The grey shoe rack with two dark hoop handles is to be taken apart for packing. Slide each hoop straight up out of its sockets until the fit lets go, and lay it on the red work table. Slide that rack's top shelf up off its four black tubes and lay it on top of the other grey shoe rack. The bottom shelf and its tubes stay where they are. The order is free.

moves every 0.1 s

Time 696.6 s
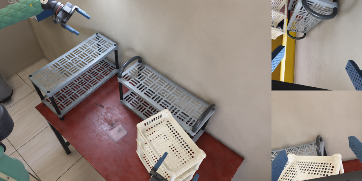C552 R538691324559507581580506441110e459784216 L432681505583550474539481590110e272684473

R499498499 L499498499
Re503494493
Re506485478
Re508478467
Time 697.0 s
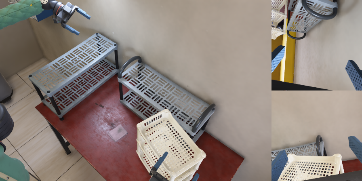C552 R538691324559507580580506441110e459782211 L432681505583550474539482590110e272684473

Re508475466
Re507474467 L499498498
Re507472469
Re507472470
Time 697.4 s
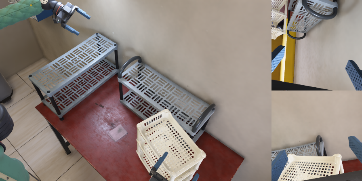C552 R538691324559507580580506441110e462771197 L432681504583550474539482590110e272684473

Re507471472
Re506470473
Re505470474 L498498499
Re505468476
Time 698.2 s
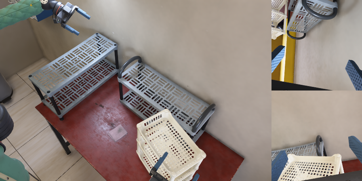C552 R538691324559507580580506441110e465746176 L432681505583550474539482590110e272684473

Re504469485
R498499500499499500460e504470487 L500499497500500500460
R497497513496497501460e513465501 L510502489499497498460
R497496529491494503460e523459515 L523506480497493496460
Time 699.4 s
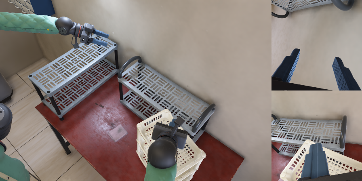C552 R536688365531551580594498465000e489698202 L464689483593538498500506600060e286659477

R497496523492495503500 L518501488493493499500e529462503
R497496521492495503500 L516501487494494499500e527474505
R497496522492495502500 L516501488493493499500
R496496532490494503500 L521502486491491498500e526539529
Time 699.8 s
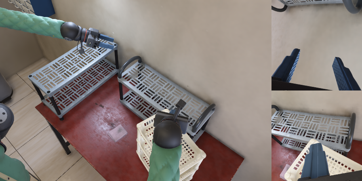C552 R536687375523561576596499472000e492691215 L472690478593537504490516598060e294649478

R495497543487492505500 L528503485489488498500e535559538
R493498552485492506500 L534504483488486498500e547563540
R493501553485493506500 L536504480487486498500
R491502552486494506500 L534502478488487498500
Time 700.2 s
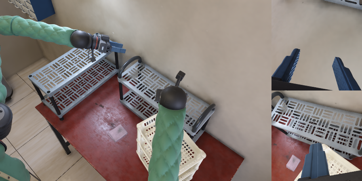C552 R534688397509577563598503483000e495681241 L486693472592536514473533590060e309671492

R490504550487495505500 L529501479489488498500
R487508551489498505500e490484578 L518499484493492499500
R485511552491500505500e486484574 L506498492497496499500
R484517550493503504500e485493569
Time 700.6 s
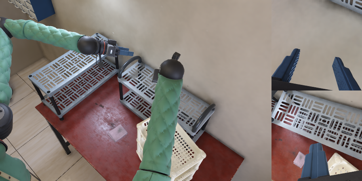C552 R529692419500586551598509485000e492673269 L493693467591537520465541584060e323680497

R483521548495505503500
R482528545497508503500
R483532541500511502500 L501499498
R482535538502513501500
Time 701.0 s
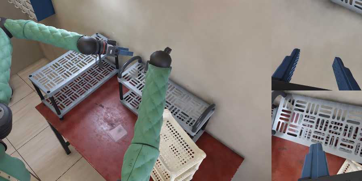C552 R523705438503588548595512473000e487675289 L493694467591536520465541584060e323680497

R480537537503514501500
R478537536503515501500
R478537537503515501500
R480534534503514500500
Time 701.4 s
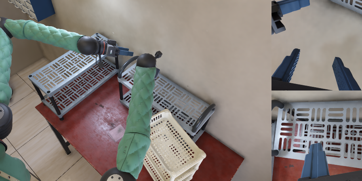C552 R515721453511586549588515454000e483679300 L493693467591536520465541584060e323680497

R482531530503512500500 L499498499
R489520518502508500500
R495507506
hold
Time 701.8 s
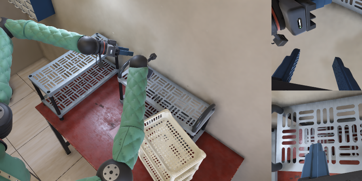C552 R511728460515585550583516446000e480682307 L493694467591536520465541584060e324680498

hold
hold
hold
L498498500
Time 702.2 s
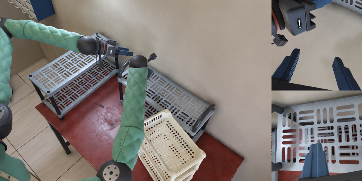C552 R511728460515585550583516447000e480682307 L493693467591536520465541584060e323680497

R497497498 L497497499
hold
hold
hold
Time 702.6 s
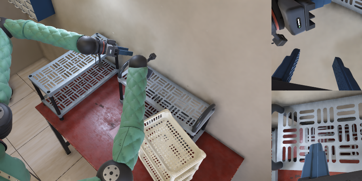C552 R511728460515585550583516447000e480682307 L492693467591536520465541584060e323680497

R499498499
R499499499 L499498499
R503508498
R508518496
R512527495
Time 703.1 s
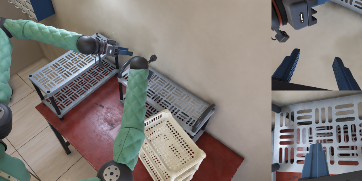C552 R512732460515585550583516447000e481684307 L492693467591536520465541584060e323680497

R513531494
R512530495499500500500
R510526496
R505515497
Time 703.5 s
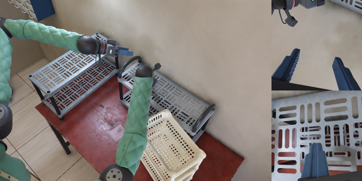C552 R518744458515586549583516446000e481692307 L492693467591536520465541584060e323680497

hold
hold
R499498498
hold
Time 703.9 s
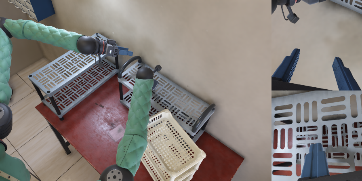C552 R518746458515586549583516446000e481693306 L492693467591536520465541584060e323680497

hold
hold
R500498498
hold
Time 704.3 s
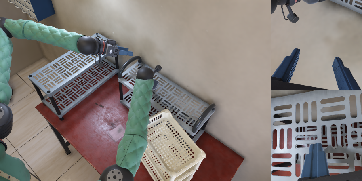C552 R519746458515586549583516446000e481693306 L492693467591536520465541584060e323680497

hold
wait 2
L499498498499500500500
L499499497498501501500
L499500496497501501500
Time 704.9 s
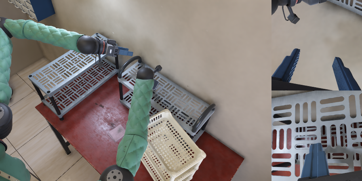C552 R519746458515586549583516446000e481693306 L492693467591538519465542584060e323680497

L498502495497501501500
L498503494495501501500
L498503493494502501500e503496500
L499503492493503502500e504494500
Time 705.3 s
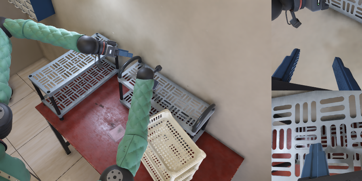C552 R519746458515586549583516446000e481693306 L492695465591540514466548581060e323679497

L498504491491503502500e502495500
L498504490490503502500e503497500
L498503489489503502500e503496500
L498502488488503502500e503494500
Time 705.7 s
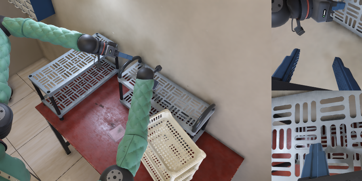C552 R519746458515586549583516446000e481693306 L492697462590544505468557576060e322677497

L497502487486503502500e502495500
L497501486485503501500e504494499
L498500485485502501500e503493500
L498498485484502501500e503493500
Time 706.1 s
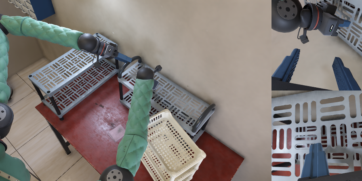C552 R519746458515586549583516446000e481693306 L491699456588546491469572562060e321673496

L499496486482502501500e503493500
L499493487481502501500e504491499
L500492488480501501500e506489499
L501489488480500500500e505491500
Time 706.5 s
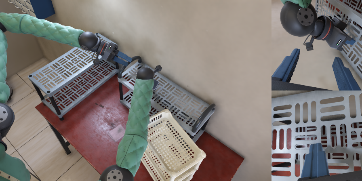C552 R519746458515586549583516446000e481693306 L491696452588543477468586540060e320669495

L502487489479499499500e506492500
L502485492478498499500e506493500
L503483495477496499500e505493500
L505482498478495498500e507493500
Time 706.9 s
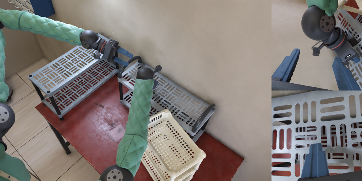C552 R519746458515586549583516446000e481693306 L493691449589533469468594510060e320662493

L506482500477494498500e508496501
L507480504477493498500e509496501
L508479507477492498500e509496501
L509481511477490499500
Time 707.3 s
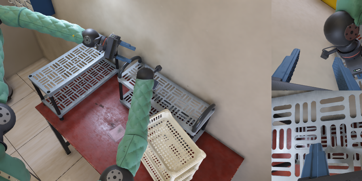C552 R519746458515586549583516446000e481693306 L497684452593521470471593476060e321655491

L510482514477489499500
L510483518477488499500
L509485521478487499500e512496502
L509488524478485500500e512496502
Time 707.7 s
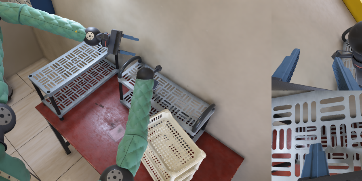C552 R519746458515586549583516446000e481693306 L501678460597513481479580443060e323650490

L508492525479484500500e513495501
L508496527479484501500e515493500
L507498528480483502500e515491500
L505501528481483503500e517491500
